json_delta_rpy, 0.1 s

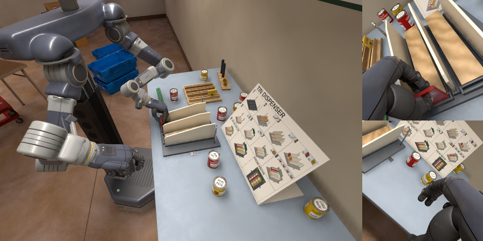R 336 -440 245, -1 0 -100, 86 51 -1, 59, tips 15 10 124, 24 83 125, 7 83 125, -10 40 66, -21 39 59. L 327 -41 68, 6 -9 -99, -92 -39 -2, 2, tips 15 -36 124, 24 -52 126, 7 -54 125, -10 -43 56, -22 -41 51. Base. Camera 579 -688 720, -16 70 -69, 98 17 -5

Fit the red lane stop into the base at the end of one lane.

{"left": {"position": {"x": 0.0, "y": -0.8, "z": -2.1}, "rotation": {"roll": 0.8, "pitch": 0.3, "yaw": 0.0}, "grip": 0.00}}
